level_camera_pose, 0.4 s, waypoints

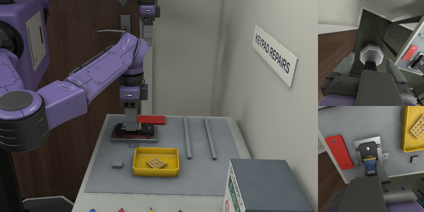R -70 438 775, 0 100 0, -2 0 -100, 33. L -40 286 1123, 0 100 0, 14 0 -99, 94. Camera 481, 1 44 90, 100 -2 0
R483610444500600500498500400033 L490571531500600500514500401094

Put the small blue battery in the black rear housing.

R482611444500600500498500400029
